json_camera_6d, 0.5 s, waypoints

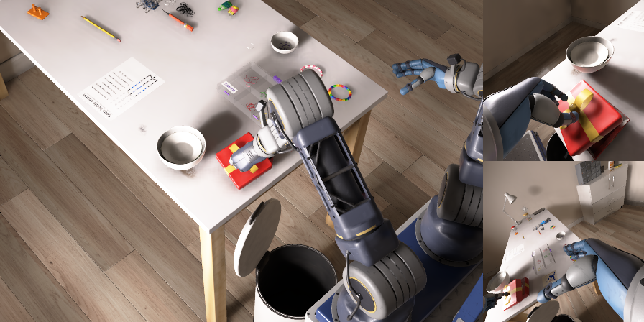R 379 -195 1641, -91 31 26, 0 -64 77, 81, tips 13 -10 103, 18 89 104, 3 90 105, -11 90 102. L 4 -9 1743, -2 10 100, 83 -56 7, 16, tips 12 -20 105, 13 -60 105, 5 -37 63, -9 -34 55. Camera 2226, 1 -59 -81
{"right": {"position": [0.379, -0.195, 1.641], "rotation": [-0.406, -0.699, -0.589, -0.002, -0.644, 0.765], "gripper": 0.081, "thumb": [0.013, -0.010, 0.103], "index": [0.018, 0.089, 0.104], "middle": [0.003, 0.090, 0.105], "ring": [-0.011, 0.090, 0.102]}, "left": {"position": [0.004, -0.009, 1.743], "rotation": [-0.561, -0.825, 0.067, 0.828, -0.556, 0.074], "gripper": 0.016, "thumb": [0.012, -0.020, 0.105], "index": [0.013, -0.060, 0.105], "middle": [0.005, -0.037, 0.063], "ring": [-0.009, -0.034, 0.055]}}

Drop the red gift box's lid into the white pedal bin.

{"right": {"position": [0.379, -0.195, 1.641], "rotation": [-0.406, -0.699, -0.589, -0.002, -0.644, 0.765], "gripper": 0.081, "thumb": [0.013, -0.010, 0.103], "index": [0.018, 0.089, 0.104], "middle": [0.003, 0.090, 0.105], "ring": [-0.011, 0.090, 0.102]}, "left": {"position": [0.005, -0.008, 1.760], "rotation": [-0.565, -0.823, 0.057, 0.825, -0.560, 0.079], "gripper": 0.014, "thumb": [0.013, -0.021, 0.104], "index": [0.013, -0.058, 0.106], "middle": [0.005, -0.037, 0.063], "ring": [-0.009, -0.033, 0.055]}}
